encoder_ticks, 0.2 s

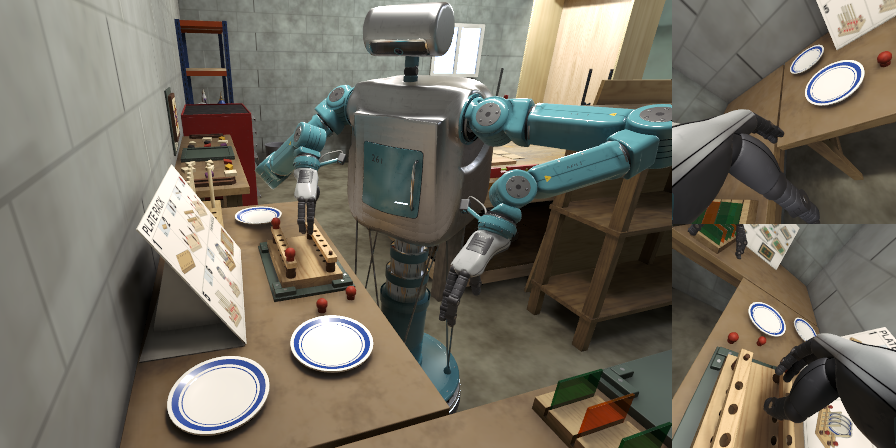R joints 51 26 -53 131 37 -95 36, 407 -43 137, -1 0 -100, 80 60 -1, 35, tips 15 22 124, 24 72 126, 6 72 125. L joints 34 94 -48 134 43 -48 61, 401 369 106, 0 0 -100, -100 0 0, 96, tips 15 12 123, 21 -106 124, 4 -106 125. Torso joints 288. Base. Camera 1000 613 516, -67 -63 -39, -69 72 1
2626,2342,1450,3533,2464,967,2461,35,15,22,124,24,72,126,6,72,125,2435,3121,1500,3570,2543,1500,2741,96,15,12,123,21,-106,124,4,-106,125,288,0,0,2048

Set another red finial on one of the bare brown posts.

2640,2226,1380,3464,2354,928,2534,35,15,22,124,23,72,126,6,72,125,2435,3121,1499,3569,2543,1502,2742,96,15,12,123,21,-106,124,4,-106,125,288,0,0,2048
